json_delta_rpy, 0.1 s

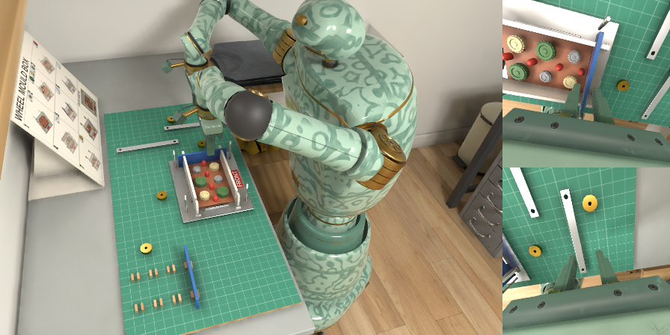R 398 -275 82, 0 0 -100, 3 -100 0, 34. L 406 -76 78, 0 0 -100, -1 -100 0, 22. Base. Camera 598 775 867, -25 -67 -70, -95 29 6

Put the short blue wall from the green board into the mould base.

{"right": {"position": {"x": -2.3, "y": 5.1, "z": -8.9}, "rotation": {"roll": 0.0, "pitch": 0.0, "yaw": -0.7}}, "left": {"position": {"x": 4.9, "y": 14.9, "z": 2.2}, "rotation": {"roll": 0.0, "pitch": -0.1, "yaw": -3.6}, "grip": 0.22}}
